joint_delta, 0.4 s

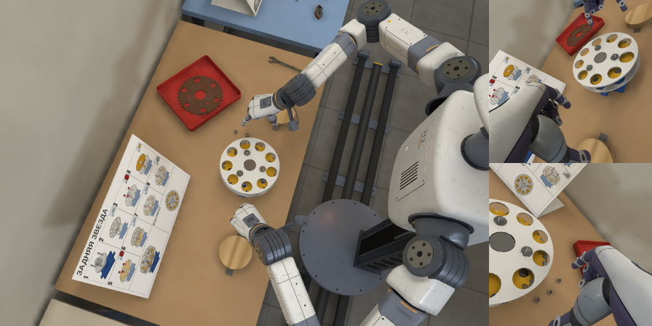R joints 57 47 -79 113 34 -63 56, 528 -140 146, 0 0 -100, 96 28 0, 61, tips 15 -6 124, 15 97 125, 6 44 74, -10 40 66, -21 39 59. L joints 32 60 -43 124 58 -62 12, 459 197 196, 0 1 -100, -76 66 1, 49, tips 15 -3 124, 15 -91 125, 6 -44 74, -10 -40 66, -22 -39 60. Torso joints 822. Base. Camera 449 434 1321, 7 -34 -94, -96 -29 4

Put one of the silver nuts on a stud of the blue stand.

R466486475456450549517470t501521484i502478482m500500500r500500500l500500500 L500500500500500500500499t500500500i500500500m500500499r500500500l500500500 B500500500
